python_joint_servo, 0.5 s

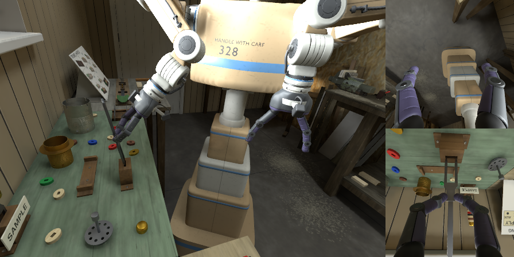R joints 109 4 -137 96 -78 -10 147, 473 -317 168, 36 -55 -75, 85 53 1, 11, tips 0 -12 145, 0 15 146. L joints 106 10 -105 92 -77 14 -98, 392 118 189, 0 0 -100, 0 -100 0, 126, tips 0 75 146, 0 -74 147. Torso joints 550. Base. Camera 875 -28 454, -86 -16 -48, -23 97 8
right.servo_j([1.903, 0.073, -2.387, 1.673, -1.356, -0.173, 2.560])
right.gripper.move(0.011)
right.move_thumb(0.000, -0.012, 0.145)
right.move_index(0.000, 0.015, 0.146)
left.servo_j([1.847, 0.167, -1.840, 1.611, -1.337, 0.250, -1.703])
left.gripper.move(0.126)
left.move_thumb(0.000, 0.075, 0.146)
left.move_index(0.000, -0.074, 0.147)
torso.move(0.550)
base.move(0.000, 0.000, 0.000)

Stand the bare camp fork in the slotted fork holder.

right.servo_j([1.870, 0.062, -2.394, 1.654, -1.350, -0.191, 2.569])
right.gripper.move(0.000)
right.move_thumb(0.000, 0.012, 0.132)
right.move_index(0.000, -0.021, 0.123)
base.move(0.000, 0.000, 0.001)
